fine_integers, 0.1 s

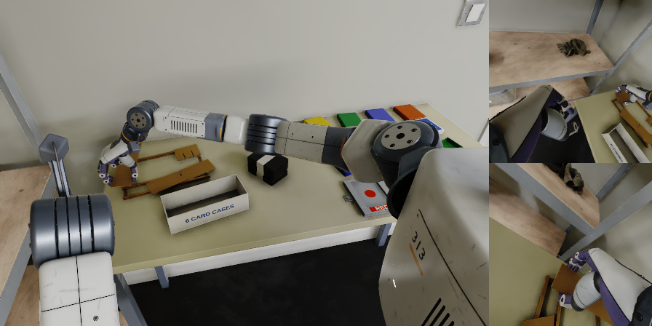R 702 -526 50, 2 -1 -100, 100 10 2, 51, tips 15 13 124, 23 79 125, 6 79 126, -10 42 56, -22 42 51. L 590 -161 257, -13 -69 -71, -95 -11 29, 7, tips 15 -31 124, 15 -62 125, 6 -44 74, -10 -40 66, -21 -39 60. Base. Camera 335 188 671, 1 -78 -63, -100 2 -3
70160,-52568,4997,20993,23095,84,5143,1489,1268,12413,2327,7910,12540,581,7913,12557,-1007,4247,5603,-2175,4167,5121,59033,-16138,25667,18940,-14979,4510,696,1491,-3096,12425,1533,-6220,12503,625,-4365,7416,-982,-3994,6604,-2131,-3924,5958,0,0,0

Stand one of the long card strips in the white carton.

68572,-50477,7326,19007,23470,300,3649,1533,2567,12253,2280,7272,12468,610,7357,12455,-1065,4295,5551,-2137,4168,5112,59086,-17019,25782,18765,-14459,4716,691,1494,-3107,12426,1498,-6275,12506,619,-4351,7410,-985,-3996,6614,-2107,-3934,5957,-2,0,0
